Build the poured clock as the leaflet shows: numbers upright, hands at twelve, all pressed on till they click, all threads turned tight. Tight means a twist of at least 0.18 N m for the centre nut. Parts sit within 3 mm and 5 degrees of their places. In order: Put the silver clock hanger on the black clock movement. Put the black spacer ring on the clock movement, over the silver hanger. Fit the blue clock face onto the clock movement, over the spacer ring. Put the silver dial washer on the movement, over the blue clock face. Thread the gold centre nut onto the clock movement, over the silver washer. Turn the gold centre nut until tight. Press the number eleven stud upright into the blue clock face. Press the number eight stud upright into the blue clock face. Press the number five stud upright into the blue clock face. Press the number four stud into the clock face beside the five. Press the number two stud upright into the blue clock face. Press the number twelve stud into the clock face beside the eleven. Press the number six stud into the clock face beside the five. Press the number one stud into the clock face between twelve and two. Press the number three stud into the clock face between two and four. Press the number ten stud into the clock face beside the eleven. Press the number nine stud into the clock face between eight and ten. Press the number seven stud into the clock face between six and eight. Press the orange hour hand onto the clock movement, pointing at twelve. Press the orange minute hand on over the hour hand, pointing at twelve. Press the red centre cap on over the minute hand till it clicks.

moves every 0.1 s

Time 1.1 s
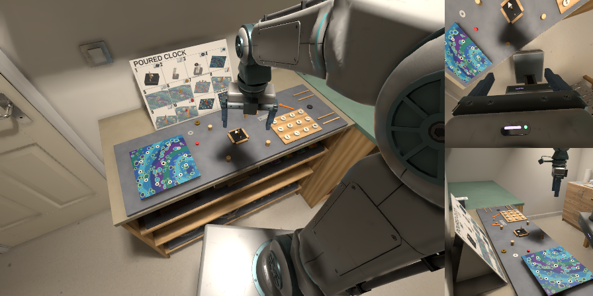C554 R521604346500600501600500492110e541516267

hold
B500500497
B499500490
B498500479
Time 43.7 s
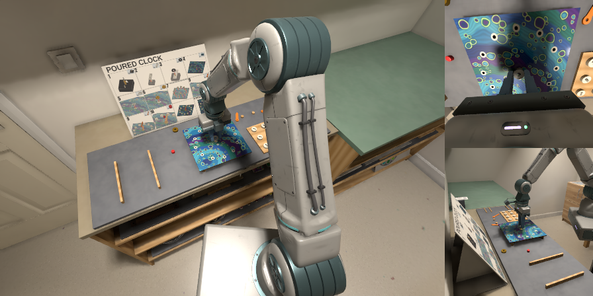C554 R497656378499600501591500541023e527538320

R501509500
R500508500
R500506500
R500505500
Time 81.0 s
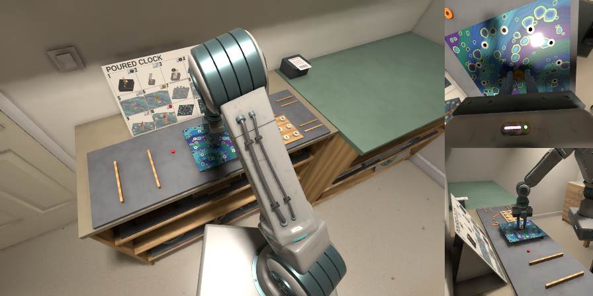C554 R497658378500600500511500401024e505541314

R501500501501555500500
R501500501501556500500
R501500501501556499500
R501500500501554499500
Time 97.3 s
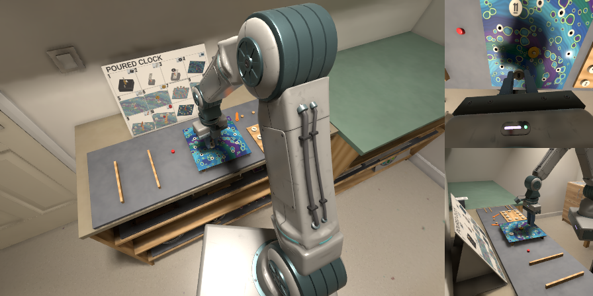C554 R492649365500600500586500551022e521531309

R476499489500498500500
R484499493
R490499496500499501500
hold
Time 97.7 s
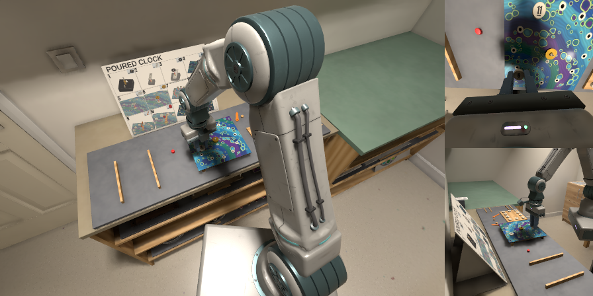C554 R484649361500600500585500553022e518531307

R499500499
hold
hold
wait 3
R500506500500502500500
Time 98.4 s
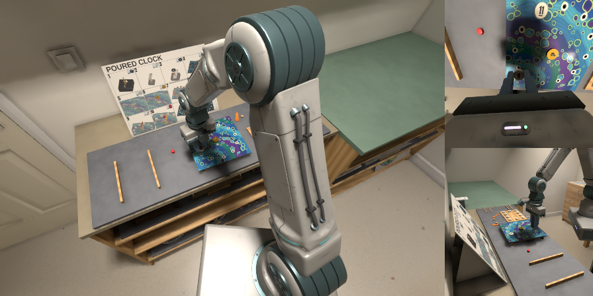C554 R483649361500600500585500553022e518531307

R499512499501503500500
R499516499501503500500
R500515500
R501513500
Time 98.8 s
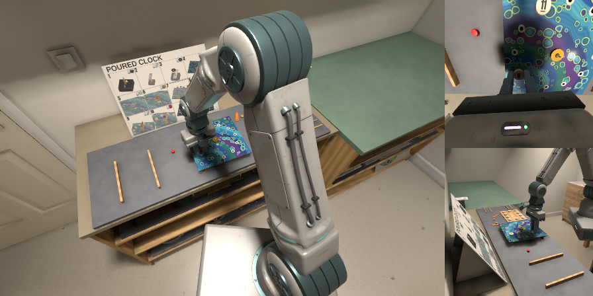C554 R483655361500600501586500550022e516533310

R500511500
R500509500
R500508500
R500508500
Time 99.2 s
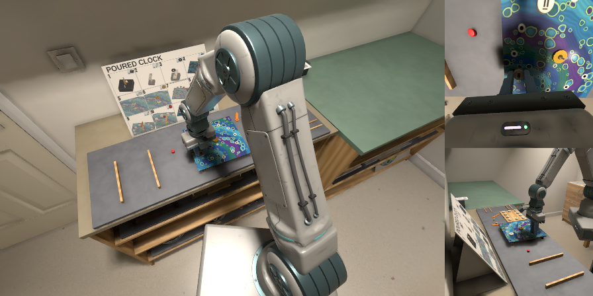C554 R483658361499600501586500550022e515535312

R500511500
hold
R500508500
R500503500
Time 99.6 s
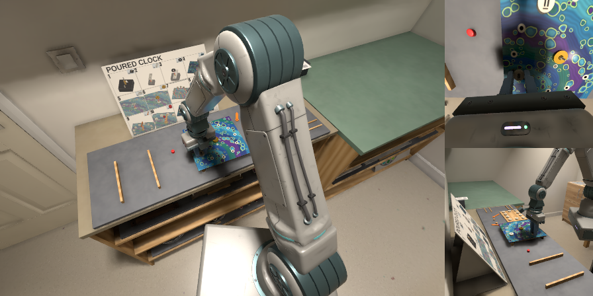C554 R483659362500600501586500550022e514535312

R500498500
R500497500
hold
hold
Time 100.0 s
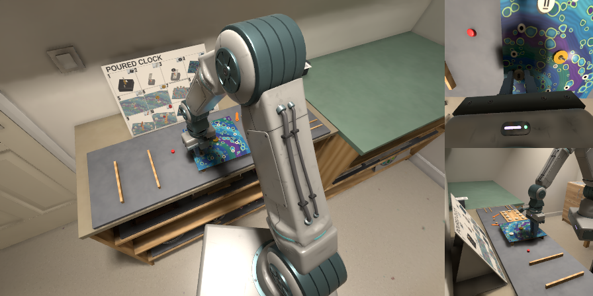C554 R483658361499600501586500550022e515535311

hold
R500498500500500500510
R500498500500500500509
hold
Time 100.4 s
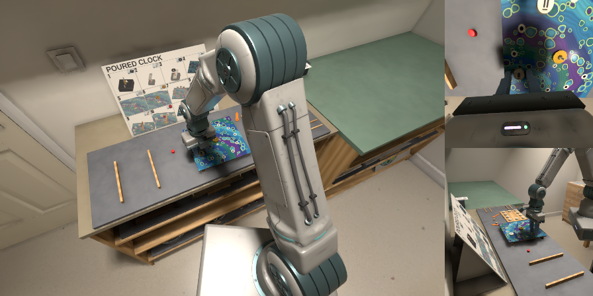C554 R483658361499600501586500550031e515535311

hold
R501493500
R501480500
R510473506
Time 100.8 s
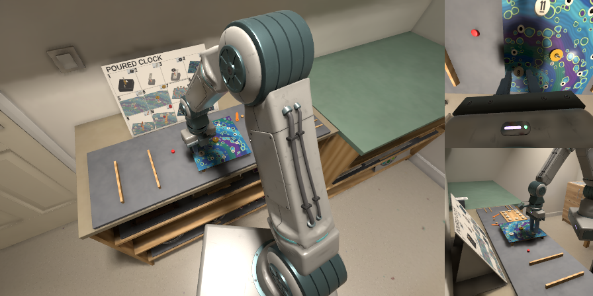C554 R483653361499600501586500550031e516533309

R526477516500501500500
R541487525500502500500
R548495529
R550498529500502500500
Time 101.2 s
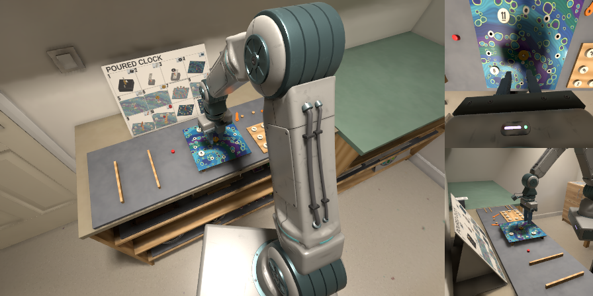C554 R498648370499600501587500549031e524531310

R550500530
R549500530499502500503
R548500530500502500500e515508515
R548500529500502499500
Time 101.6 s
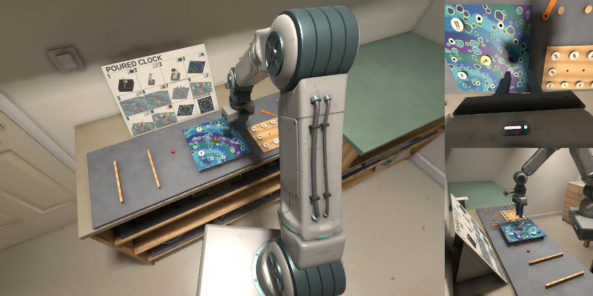C554 R520648383499600500589500546034e532534316

R548500529500502499500
R549500529
R550501530500502500500
R549500530500502500500
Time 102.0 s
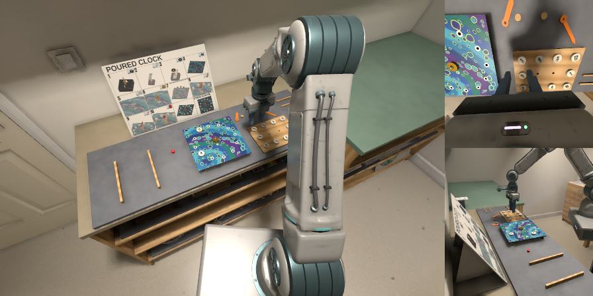C554 R541648395500600500590500544034e540539323

R549500530500502500500
R547504528501502500500
R543511526
R532519519500501500500
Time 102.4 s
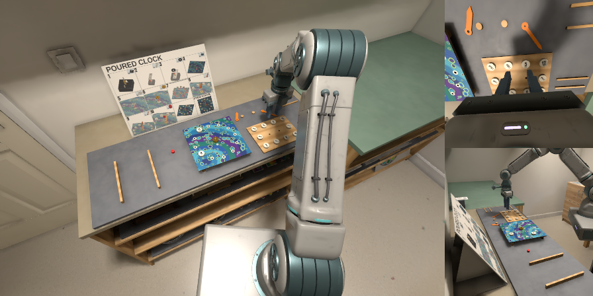C554 R559650406500600500591500542034e549546331

R516525510
R504522503
R499511500
hold
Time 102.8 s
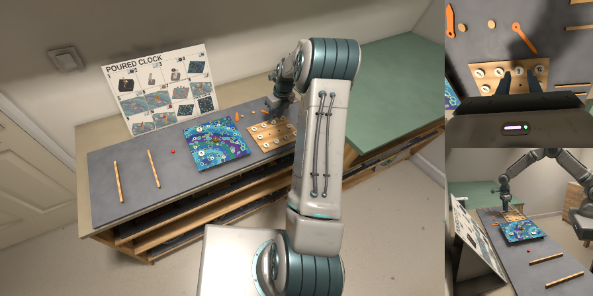C554 R562657408500600500591501541034e551552335

hold
hold
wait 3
R500509500
R500517499
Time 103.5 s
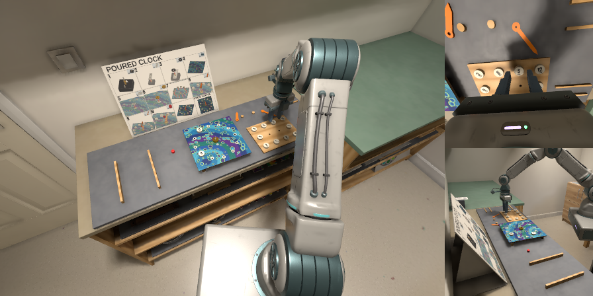C554 R562659408500600500591500541034e551552336

R500518499
R500511500
R500505500
hold
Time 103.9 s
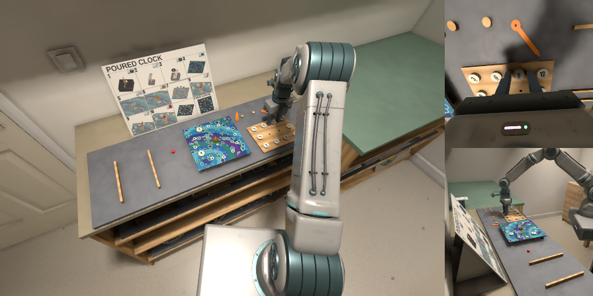C554 R562664408500600500591500541034e552555337

hold
R500500500500500500481
hold
hold
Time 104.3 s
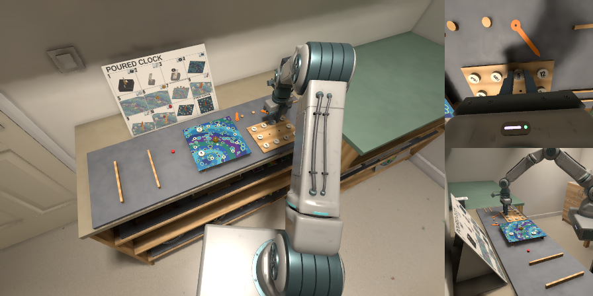C554 R562664408500600500591500541022e552555338

hold
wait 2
R500485500500500500504
R497472497
R485469486501499500500
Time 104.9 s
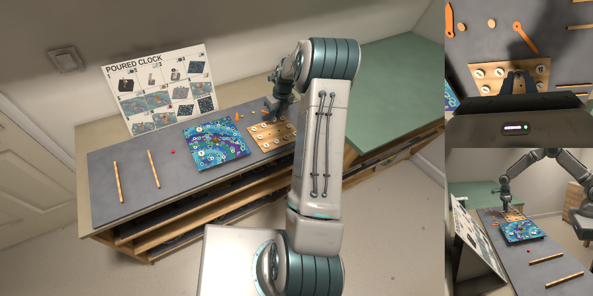C554 R561657407500600500591500541022e551552335

R471478473500498500500
R461487465500497499500
R458493461499497499500
R457496460499497500500
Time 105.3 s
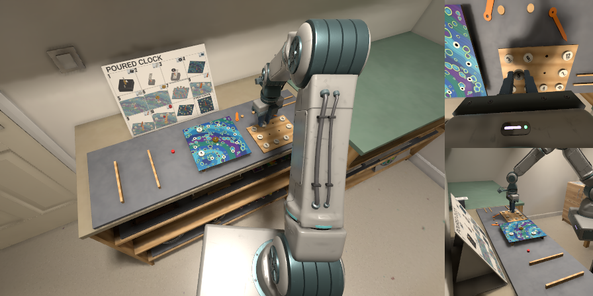C554 R547652395501600501589499545022e544540325

R457496460499497501500
R457496460500497500500
R457496461500497500500
R460496464500497500500
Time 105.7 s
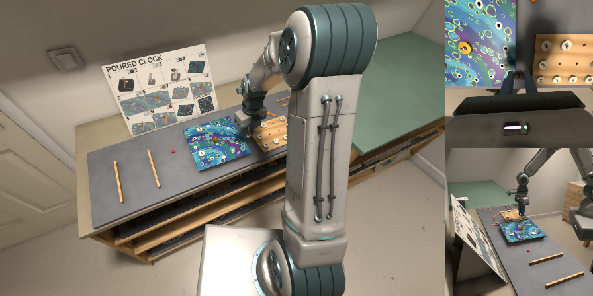C554 R527650377500600501587499549022e536532315

R465497468499497500500
R472498474
R478498480
R486499486500499501500
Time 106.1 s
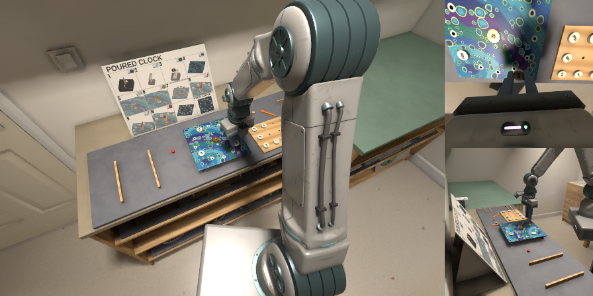C554 R516650367501600500586500551022e532529308

R491499492
hold
R498500499
hold
hold
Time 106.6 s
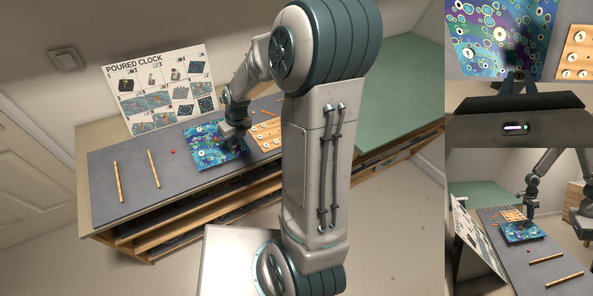C554 R514649365500600500586500551022e531528307

hold
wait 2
R500506500500501500500
R500512499501503500500
R500516499
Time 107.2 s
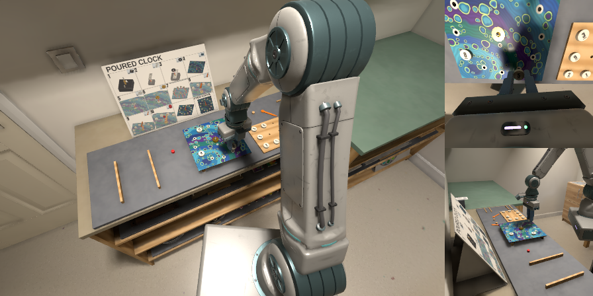C554 R514653365500600501587500549022e531529308

R500515500
R501513500
R501511500
R500509500
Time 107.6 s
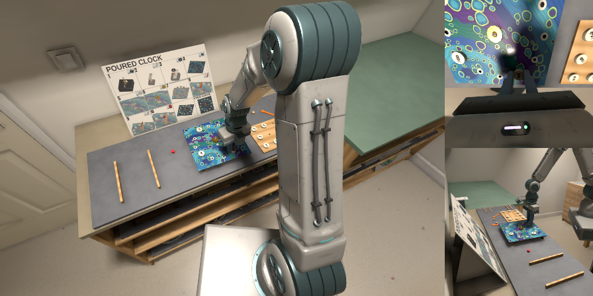C554 R514658365500600501587500549022e530531312

R500509500
R500508500
R500509500
hold
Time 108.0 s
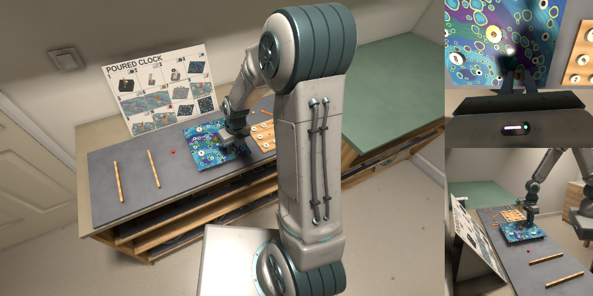C554 R514659366500600501587500549023e529532313

hold
R500503500
R500498500
R500497500
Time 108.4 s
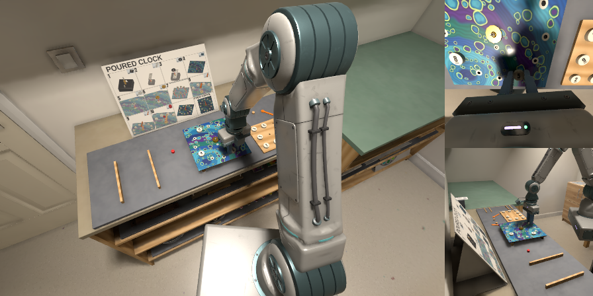C554 R514659365500600501587500549022e529532312

hold
hold
hold
R500498499500500500510
R500499499500500500509
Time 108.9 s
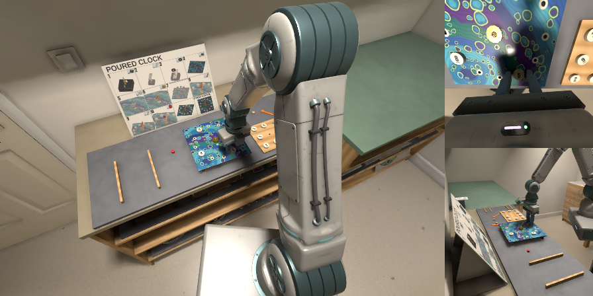C554 R514658365500600501587500549032e529532312

R501499500
hold
R502494501
R505482502
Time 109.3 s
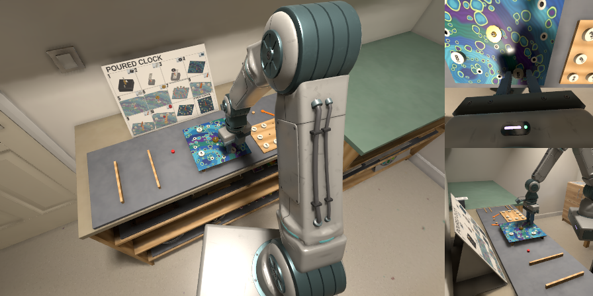C554 R515657365500600501587500549031e530531312

R517479506500501500500
R534486512500502500500
R546496517499502500500
R551500519499502500500
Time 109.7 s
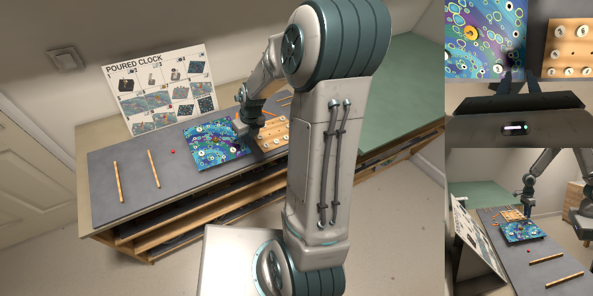C554 R529651370500600500588500547031e536529310

R552502518500502500503
R551502517500502500500
R551502518500502500500
R551502519500503500500
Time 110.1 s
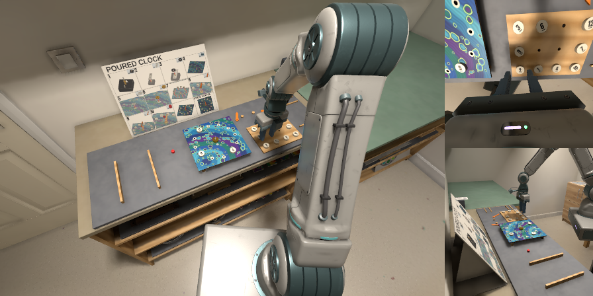C554 R548652377500600500589500545034e545532315

R551502519
R551503518500502499500
R543507515500502499500
R530513510
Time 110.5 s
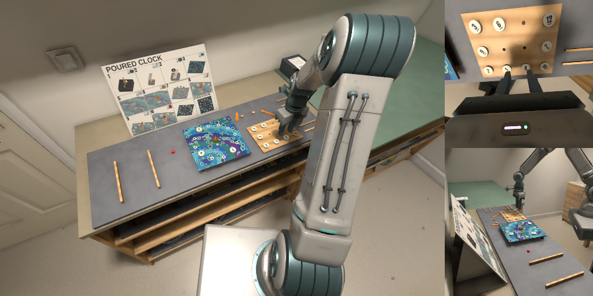C554 R569654384500600499591500542034e554537320

R516514506501501500500
hold
hold
hold
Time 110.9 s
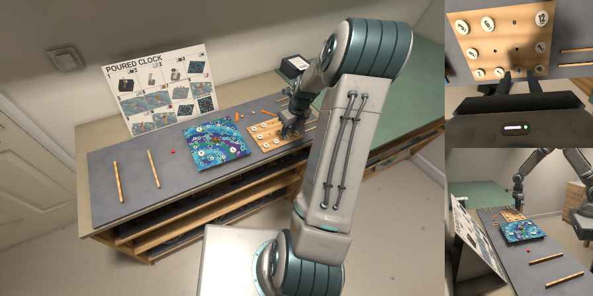C554 R572657385500600500591500541034e557540323

hold
R501500500
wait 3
R500509500
R501517499
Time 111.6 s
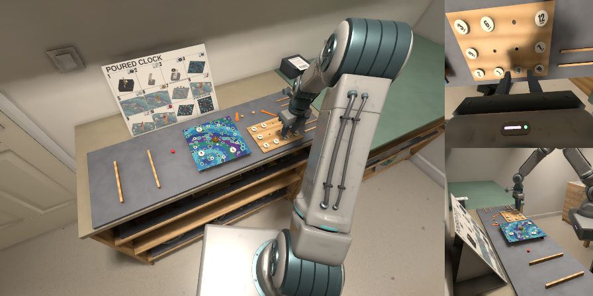C554 R572658385500600501591500541034e557540323

R501518499
R501512500
R500505500500500500500
R500502500
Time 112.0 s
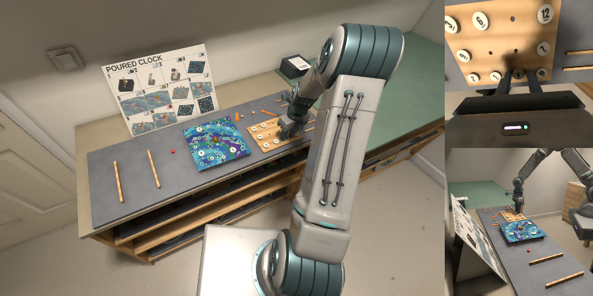C554 R573664385500600500591500541034e558543326

hold
R500500500500500500481
hold
hold
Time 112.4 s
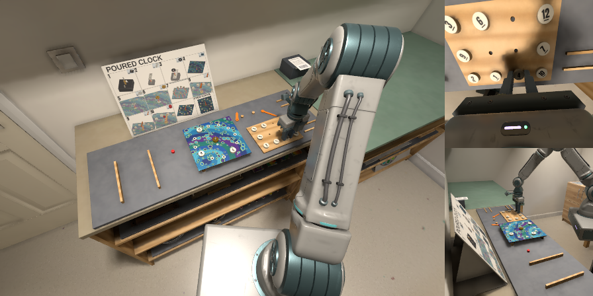C554 R572664385500600500591500541022e558543326

hold
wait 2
R500487500500500500504e495494495
R498475500
R487467498
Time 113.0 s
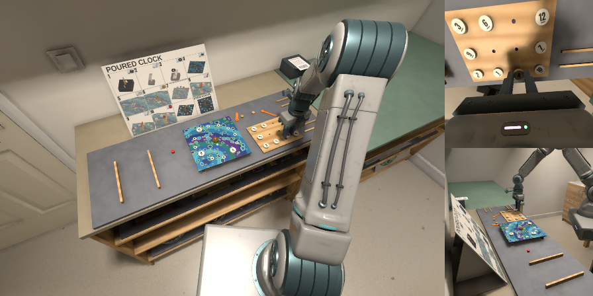C554 R572659385500600500591500541022e556540324

R474470495
R461480493500499500500
R452491491
R449498491499499500500
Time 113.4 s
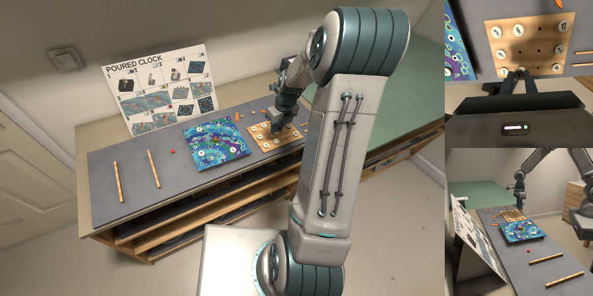C554 R555650382500600500591500542022e548534317

R448499491499499500500
R448498490
R449498490500499500500
R452499491
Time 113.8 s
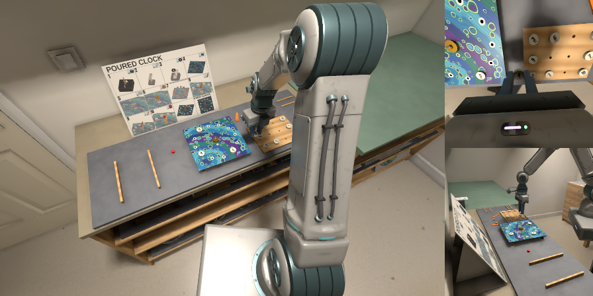C554 R534650378501600500590500543022e539532315

R457499492500499501500
R466499494500499501500
R474499495
R483500497
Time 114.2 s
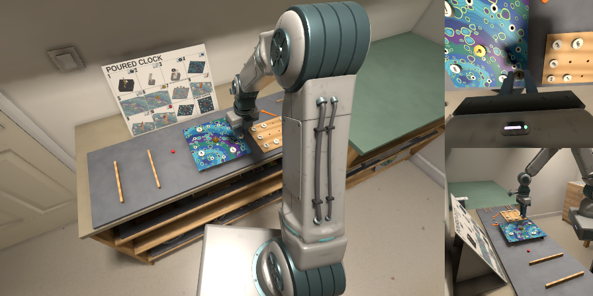C554 R522649376500600500590500544022e533532313

R489500498
hold
hold
R500499500
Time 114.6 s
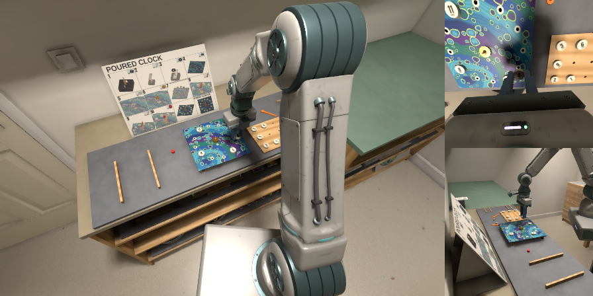C554 R519649376500600500590500544022e532532313

hold
hold
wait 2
R500507499501499500500
R499513499
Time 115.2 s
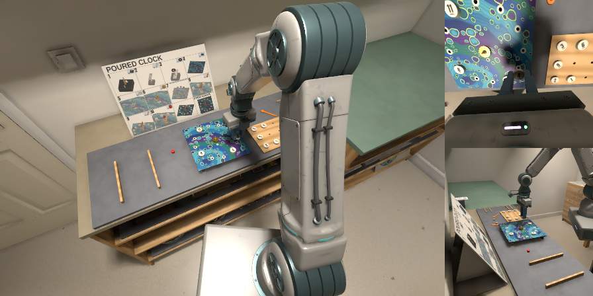C554 R519651375500600501589500545022e532532313

R499516499501499500500
R500515500
R500514500
R500511500
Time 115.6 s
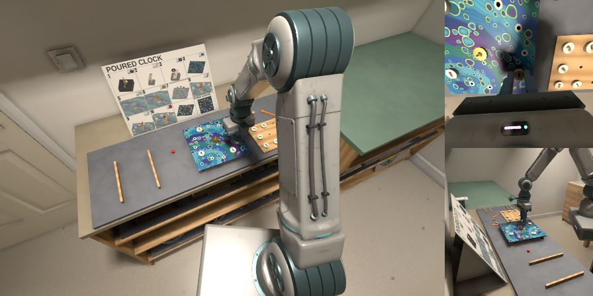C554 R518657375500600501589500545022e531534317

R500509500
R500508499
R500509500
R500510500
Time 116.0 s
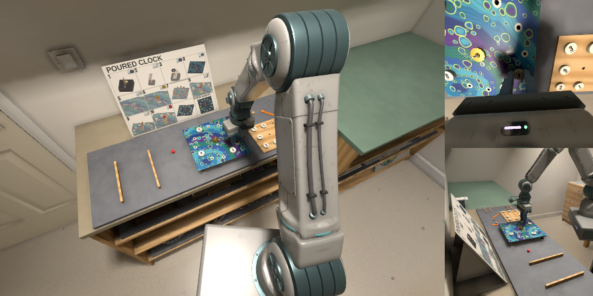C554 R518659376500600502589500545022e531535318

hold
hold
R500502500
R500497500
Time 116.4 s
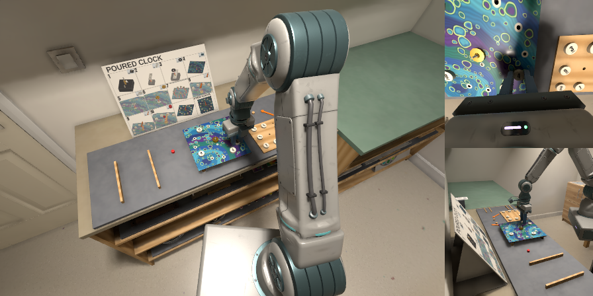C554 R519659375500600501589500545022e531535318

R500496500
hold
hold
hold
R500499500500500500510
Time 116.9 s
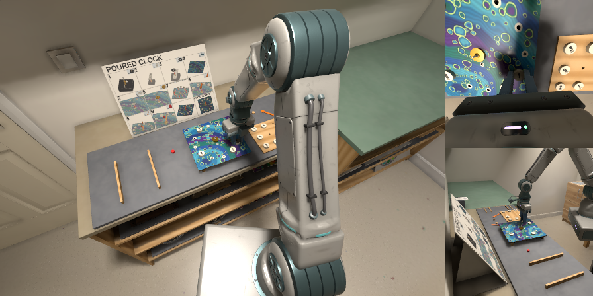C554 R519658375500600501589499545022e531535318

R500499500500500500509
hold
hold
R503493500
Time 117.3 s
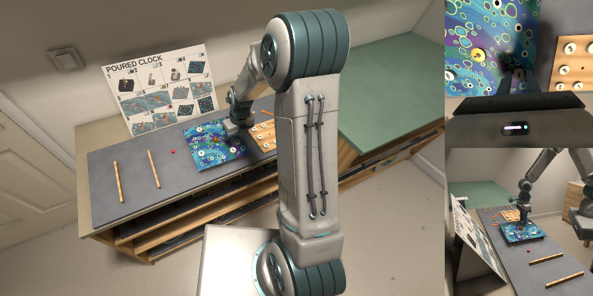C554 R519658375500600501589499545031e531535318

R507482500
R521479499500499500500
R540488499500498500503
R555499499499498500504
